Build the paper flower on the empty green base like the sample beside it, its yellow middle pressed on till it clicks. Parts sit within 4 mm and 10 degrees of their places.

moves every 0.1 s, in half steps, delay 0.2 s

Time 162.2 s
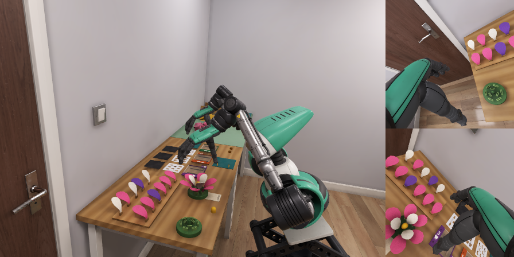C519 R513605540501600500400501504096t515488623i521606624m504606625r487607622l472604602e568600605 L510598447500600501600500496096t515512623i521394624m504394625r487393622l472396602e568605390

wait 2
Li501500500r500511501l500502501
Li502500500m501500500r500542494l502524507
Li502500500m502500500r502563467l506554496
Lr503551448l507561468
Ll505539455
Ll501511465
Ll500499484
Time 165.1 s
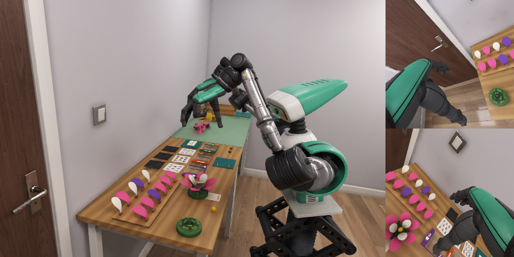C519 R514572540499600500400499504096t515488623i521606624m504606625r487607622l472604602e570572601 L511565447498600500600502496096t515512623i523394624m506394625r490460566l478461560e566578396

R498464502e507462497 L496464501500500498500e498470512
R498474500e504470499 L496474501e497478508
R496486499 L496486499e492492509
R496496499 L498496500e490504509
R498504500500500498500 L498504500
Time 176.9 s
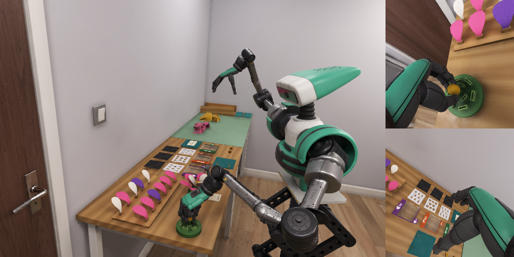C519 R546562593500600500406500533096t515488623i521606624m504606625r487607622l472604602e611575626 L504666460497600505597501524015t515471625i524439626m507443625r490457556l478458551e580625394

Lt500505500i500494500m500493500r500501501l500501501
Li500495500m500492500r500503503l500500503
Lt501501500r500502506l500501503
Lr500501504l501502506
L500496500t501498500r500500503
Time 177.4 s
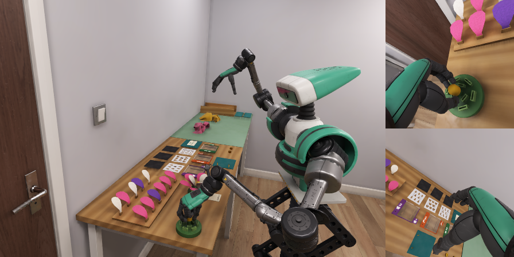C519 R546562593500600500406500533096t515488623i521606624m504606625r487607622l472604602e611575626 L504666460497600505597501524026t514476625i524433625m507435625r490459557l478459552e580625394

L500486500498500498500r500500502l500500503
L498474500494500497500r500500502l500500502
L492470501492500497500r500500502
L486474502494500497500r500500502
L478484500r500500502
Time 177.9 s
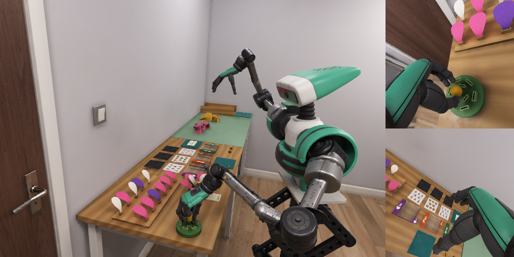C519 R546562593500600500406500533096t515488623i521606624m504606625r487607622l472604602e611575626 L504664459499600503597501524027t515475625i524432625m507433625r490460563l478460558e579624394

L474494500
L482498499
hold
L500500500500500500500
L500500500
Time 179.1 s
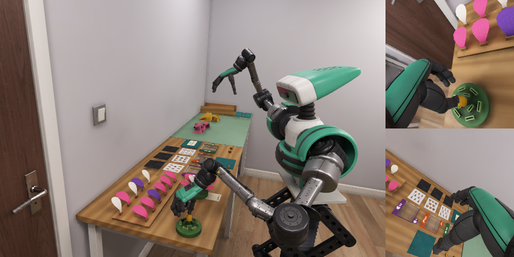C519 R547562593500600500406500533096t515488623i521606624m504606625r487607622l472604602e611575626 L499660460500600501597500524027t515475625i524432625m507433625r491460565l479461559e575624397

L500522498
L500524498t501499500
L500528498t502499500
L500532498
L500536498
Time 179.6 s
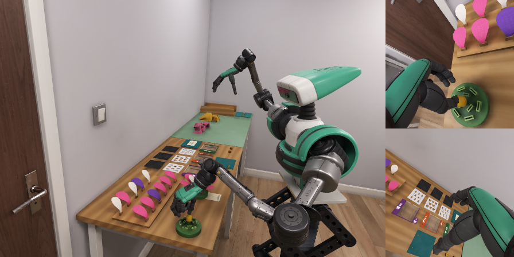C519 R547562593500600500406500533096t515488623i521606624m504606625r487607622l472604602e611575626 L499661460500600501597500523027t514474624i524432625m507433625r491460565l479461559e575624398

L501540496
L501544496t503499501
L494504499500500500500t504500501
hold
L492504499t504501501
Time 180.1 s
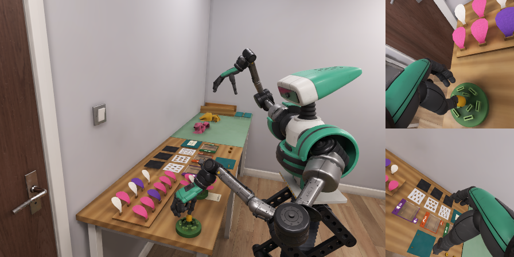C519 R548562593500600500406500533096t515488623i521606624m504606625r487607622l472604602e611575626 L499661460500600502597500523026t513474623i524432625m507433625r491460565l479461559e575624398

Lt501500500
Lt500498500
hold
L500500500
L500494498
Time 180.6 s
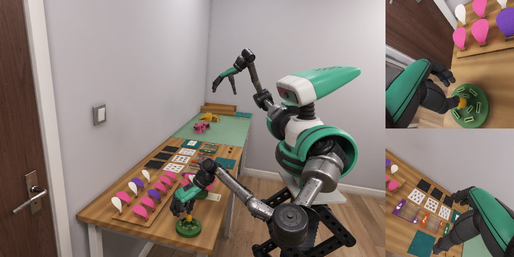C519 R547562593500600500406500533096t515488623i521606624m504606625r487607622l472604602e611575626 L498661460500600502597499523027t516474624i524432625m507432625r491460565l479461559e575624398

L500486498t499500500
L500478500500500500500
L500482500
hold
L500498500
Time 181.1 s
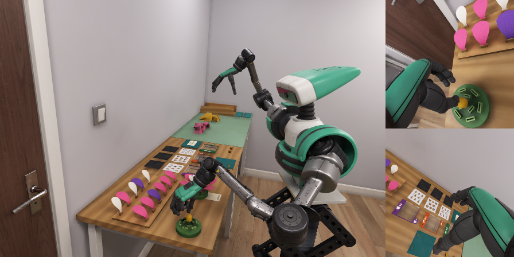C519 R546562593500600500406500533096t515488623i521606624m504606625r487607622l472604602e611575626 L498659460500600502597499523026t515474624i524432625m507432625r491460565l479461559e575624398

hold
hold
L500478500t500497500i499502500m499502500
L500456500t500492498i499504499m499504499r500500499l500500499
L500436500t500499500i500501500m500501500r500500501l500500501
L500432500
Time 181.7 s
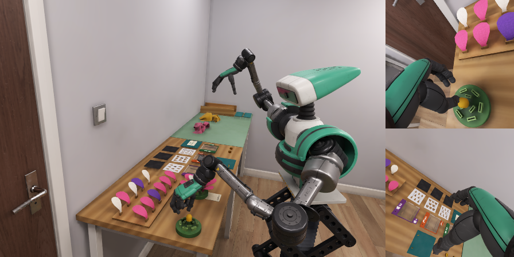C519 R546562593500600500406500533096t515488623i521606624m504606625r487607622l472604602e611575626 L498656460500600502597499523025t515473624i524433625m507433625r491460565l479461559e574623398

L500438500
L500452500e486480502
L500474500t500501500
R500500500
hold
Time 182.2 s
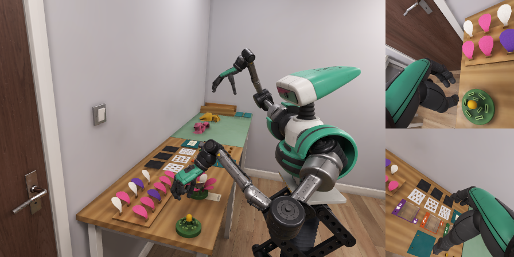C519 R546562593500600500406500533096t515488623i521606624m504606625r487607622l472604602e611575626 L498641460500600502597499523023t515472624i524434625m507434625r490460566l478461560e570618399

hold
B501497498
B503489493
B507476486
B511463479
B514452472
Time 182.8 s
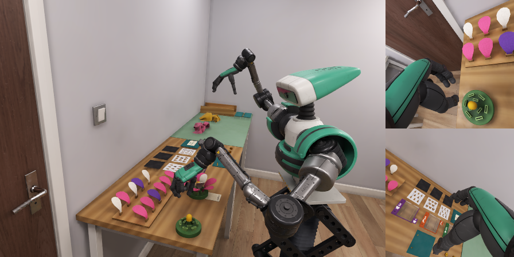C519 R547562594500600500406500534096t515488623i521606624m504606625r487607622l472604602e612575628 L497640462500600502597499523023t515473624i524434625m507434625r490460566l478461560e569618401

B515444467
B516438463
B517435462
B517436462
B516439464
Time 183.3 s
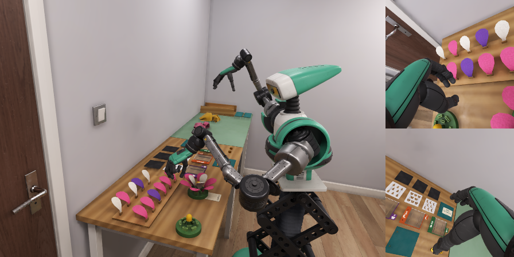C519 R551562628501600500410501543096t515488623i521606624m504606625r487607622l472604602e619575655 L488640502501600502599499512023t515473624i524434625m507434625r490460566l478461560e554618433

B515445467
B513453472
B510464478
B507477486
B503490494
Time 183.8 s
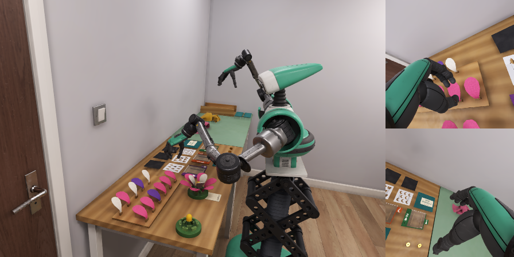C519 R562563669500600499416501554096t515488623i521606624m504606625r487607622l472604602e632575685 L484640551501600501600499500023t515473624i524434625m507434625r490460566l478461560e540618473

hold
hold
hold
hold
hold
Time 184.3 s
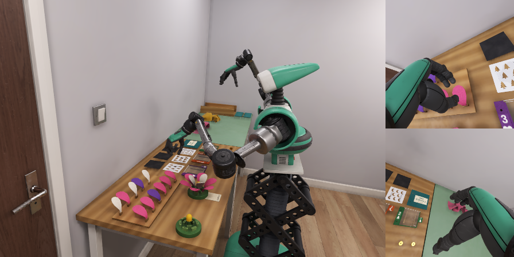C519 R564562675500600500417500556096t515488623i521606624m504606625r487607622l472604602e635575691 L484640559501600501600499498023t515473624i524434625m507434625r490460566l478461560e538618482

L484504487489504492500
L465508468479510482500
L447512453466516474500
L438516445459520469500
L433520442453522466500
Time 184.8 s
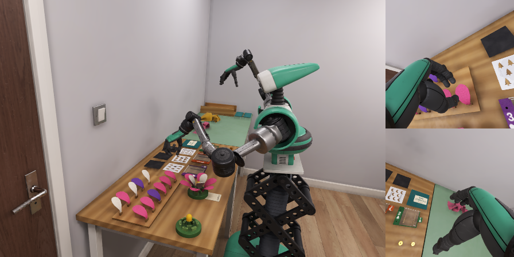C519 R565562675500600500417500556096t515488623i521606624m504606625r487607622l472604602e635575691 L481641556507600494600493495023t515473624i524434625m507434625r490460566l478461560e536616483

L436526445453522468500
L451540455463516478500
L467554468476510488500
L485556481
L495546493496502499500
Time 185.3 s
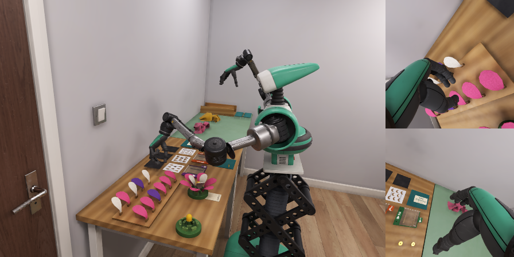C519 R564562675500600500417500556096t515488623i521606624m504606625r487607622l472604602e635575691 L466647541529585456592462487023t515473624i524434625m507434625r490460566l478461560e529610495

L500528500
hold
hold
hold
hold
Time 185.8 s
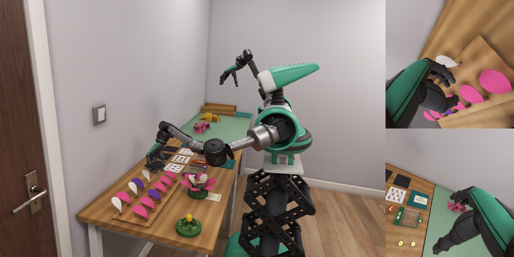C519 R564562675500600500417500556096t515488623i521606624m504606625r487607622l472604602e635575691 L464656539530582451590459487024t515473624i524434625m507434625r490460566l478461560e530612497

hold
L500498498
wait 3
L501532496499500494500
L505562495497502483500
L511558494493502472500
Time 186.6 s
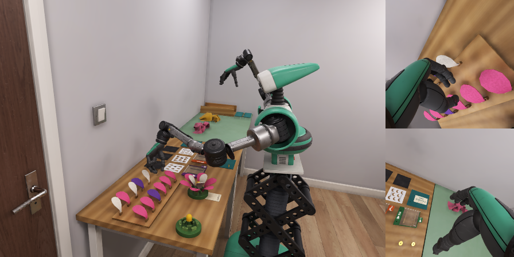C519 R564562675500600500417500556096t515488623i521606624m504606625r487607622l472604602e635575691 L464656538530582451590460487024t515473624i524434625m507434625r490460566l478461560e530612496

L515530492490500466500
L519516495488500465500
L521512493489500470500
L534512490492500476500
L543510485493500481500
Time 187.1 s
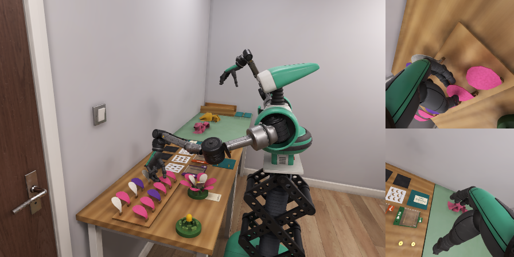C519 R564562675500600500417500556096t515488623i521606624m504606625r487607622l472604602e635575691 L469667537549568445577436490024t515473624i524434625m507434625r490460566l478461560e529614506

L533506487
L513500494499500496500e499496492
hold
hold
Lt500497500i500503500m500503500
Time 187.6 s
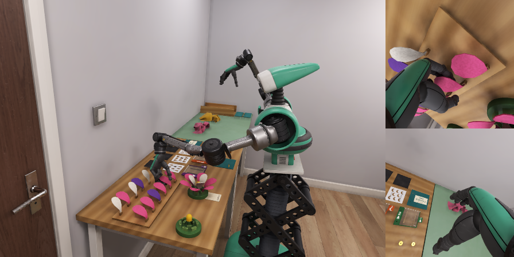C519 R564562675500600500417500556096t515488623i521606624m504606625r487607622l472604602e635575691 L476668534557560443569428493024t515473624i524434625m507434625r490460566l478461560e529615506

Lt500495500i500505500m500505500
Li500505500m500505500
Lt500496500i500506500m500505500
Lt500496500i500506500m500505500
L500500500t500496500i500506500m500505500
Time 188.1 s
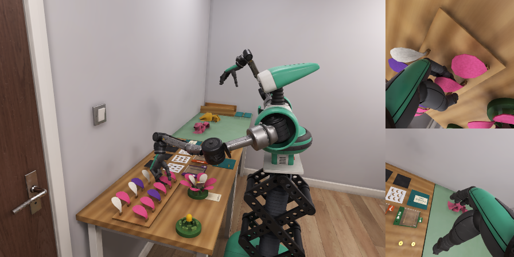C519 R564562675500600500417500556096t515488623i521606624m504606625r487607622l472604602e636575691 L475668534557560443569428493014t515468624i524439626m507439625r490460566l478461560e529614506

Lt500496500i500506500m500505500
Lt500496500i500506500m500505500
Lt500496500m500505500
Lt500496500
Lt500498499i499503499m500501499
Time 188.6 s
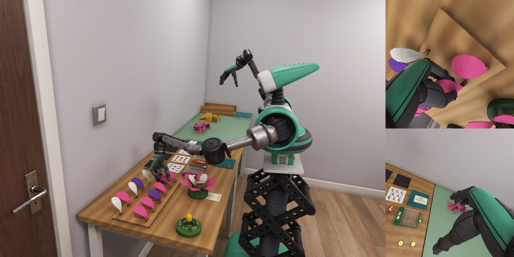C519 R564562675500600500417500556096t515488623i521606624m504606625r487607622l472604602e636575691 L475668534557560443569428493001t515463624i524447626m507446626r490460566l478461560e529615506

Lt500493497i499504498m499503498r500500498l501500498
Lt501491496i498505498m499504497r500500497l501500497
Lt501491497
L500496500m500504498r500500497l501500497
L502484500r500500497
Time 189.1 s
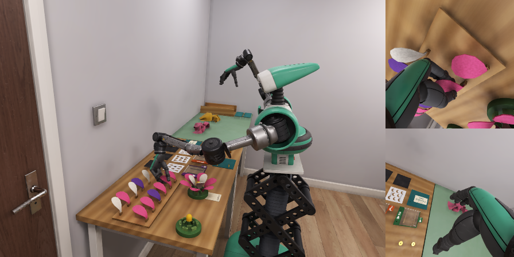C519 R564562675500600500417500556096t515488623i521606624m504606625r487607622l472604602e636575691 L475668534557560443569428493000t515461624i524449625m506448625r491460564l479461558e529615506

L502468498l500500498
L500452498r499500497l500500498
L498436498
L495414493r500500497l500499498
L491406480500502498500e489448480
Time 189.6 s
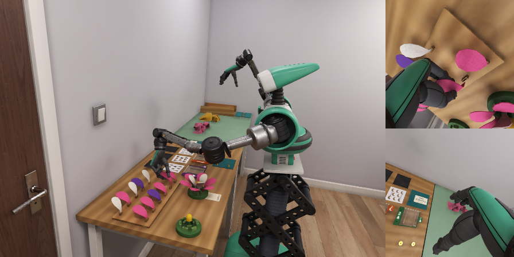C519 R564562675500600500417500556096t515488623i521606624m504606625r487607622l472604602e635575691 L476661534556560443569428493000t515461624i523449626m506448625r490460560l479461554e528613505

L479428444507518495500e494440450
L468460403514534492500r500499499l500499498e506456426
L470486377518544489500e519480414
L486496370516544487500e530492410
L514502370515542486500r499499499l500499499e544496398
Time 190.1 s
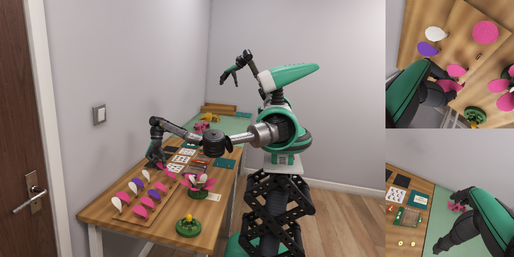C519 R564562676500600499417501556096t515488623i521606624m504606625r487607622l472604602e635575691 L471644520549562438564427477000t515461624i523449626m507448625r491460557l479459552e527602495

L541500377513538486500
L566500385510536488500
L581500394506534487500r500498499
L586508401505532485500
L580518412505528485500
